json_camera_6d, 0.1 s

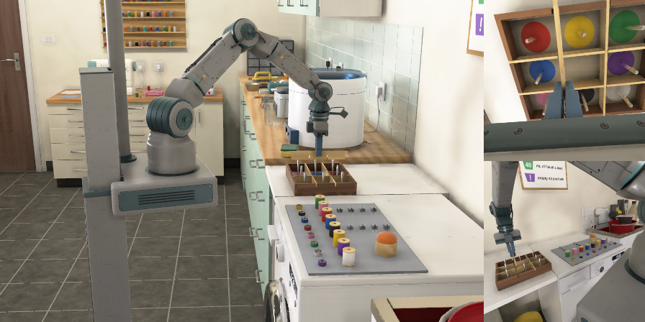R 277 -30 2040, 1 96 26, 2 26 -96, 3. Base. Camera 624, 0 -96 -27
{"arm": {"position": [0.277, -0.030, 2.040], "rotation": [1.000, -0.014, 0.019, 0.022, 0.263, -0.965], "gripper": 0.003}, "base": [0.000, 0.000, 0.000]}

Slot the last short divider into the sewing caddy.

{"arm": {"position": [0.277, -0.028, 2.047], "rotation": [0.999, -0.020, 0.035, 0.039, 0.268, -0.963], "gripper": 0.000}, "base": [0.000, 0.000, 0.000]}
